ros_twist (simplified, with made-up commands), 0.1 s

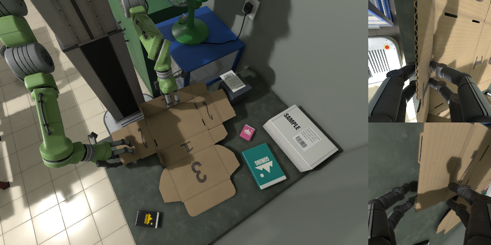R 441 -108 52, 13 57 -81, 1 82 57, 66, tips 18 -41 146, 18 41 146, -18 41 147, -18 -41 146. L 347 169 94, 31 -3 -95, 95 -7 32, 0, tips 18 5 145, 18 -8 146, -18 -9 146, -18 4 146. Base. Camera 726 -10 799, -35 23 -91, 51 86 2

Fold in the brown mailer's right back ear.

right_twist: {linear: {x: 0.000, y: 0.048, z: -0.004}, angular: {x: 0.00, y: 0.00, z: 0.00}}
right_gripper: {position: 0.066}
right_thumb: {thumb_x: 0.000, thumb_y: 0.000, thumb_z: 0.000}
right_index: {index_x: 0.000, index_y: 0.000, index_z: 0.000}
right_middle: {middle_x: 0.000, middle_y: 0.000, middle_z: 0.000}
right_ring: {ring_x: 0.000, ring_y: 0.000, ring_z: 0.000}
left_twist: {linear: {x: -0.019, y: -0.001, z: -0.200}, angular: {x: 0.06, y: 0.88, z: 0.00}}
left_gripper: {position: 0.000}
left_thumb: {thumb_x: 0.000, thumb_y: 0.000, thumb_z: 0.000}
left_index: {index_x: 0.000, index_y: 0.000, index_z: 0.000}
left_middle: {middle_x: 0.000, middle_y: 0.000, middle_z: 0.000}
left_ring: {ring_x: 0.000, ring_y: 0.000, ring_z: 0.000}
cmd_vel: {linear: {x: 0.000, y: 0.000}, angular: {z: 0.00}}
